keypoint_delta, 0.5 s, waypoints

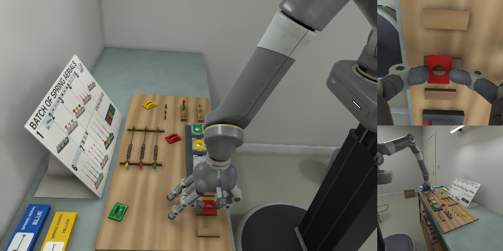R 111 668 508, 0 100 0, -100 0 -3, 26, tips 0 -27 158, 30 103 173, 0 22 160, -30 108 170. Base. Camera 708, 5 60 80, 100 -8 0

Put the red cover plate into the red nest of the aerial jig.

R490465586486501500515501500t500505498i500497502m500493497r500491504 B500500500
